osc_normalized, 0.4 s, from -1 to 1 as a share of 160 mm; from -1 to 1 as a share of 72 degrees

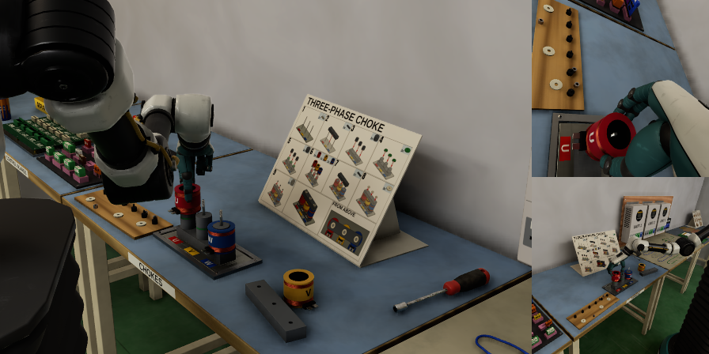R 654 -298 114, 0 2 -100, 100 1 0, 47, tips 15 15 124, 24 77 125, 7 77 125, -10 43 56, -22 42 51. Base. Camera -737 -308 663, 93 -10 -35, -12 -99 -1

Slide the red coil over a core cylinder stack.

[-0.006, -0.003, -0.135, 0.000, 0.000, 0.000, 0.33, 0.000, 0.000, 0.000, 0.000, 0.000, 0.000, 0.000, 0.000, 0.000, 0.000, 0.000, 0.000, 0.000, 0.000, 0.000, 0.000, 0.000, 0.000]
